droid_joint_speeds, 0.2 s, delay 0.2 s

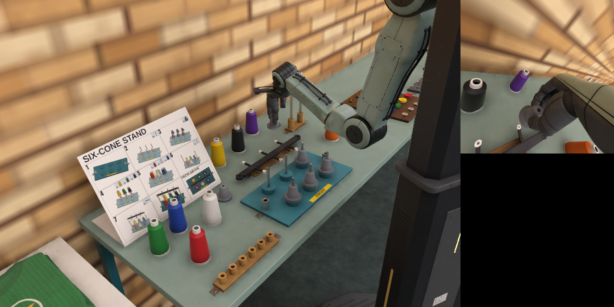R joints -16 7 103 -22 -78 34, 619 90 950, 4 -1 -100, 94 -34 4, 22, tips 20 35 149, 31 76 150, 8 76 150, -13 51 67. Torso joints 774. Base. Camera -668 752 1667, 80 -29 -52, -38 -92 -7

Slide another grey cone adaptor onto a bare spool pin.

[-0.44, -0.35, 0.56, -0.27, -0.40, 0.34, 0.94, 0.000, 0.000, 0.000, 0.000, 0.000, 0.000, 0.000, 0.000, 0.000, 0.000, 0.000, 0.000, 0.000, 0.000, 0.000, 0.00]
